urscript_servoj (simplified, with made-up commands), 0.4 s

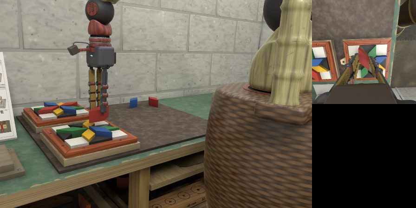R joints -22 14 37 98 0 30 123, 524 194 985, 0 1 -100, -98 18 0, 34. Torso joints 343. Base. Camera -138 673 1186, 65 -73 -23, -74 -67 5
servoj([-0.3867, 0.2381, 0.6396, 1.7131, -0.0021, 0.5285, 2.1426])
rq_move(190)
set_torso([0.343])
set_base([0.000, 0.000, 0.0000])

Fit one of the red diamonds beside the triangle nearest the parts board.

servoj([-0.3871, 0.2474, 0.6431, 1.7079, -0.0020, 0.5211, 2.1429])
rq_move(207)
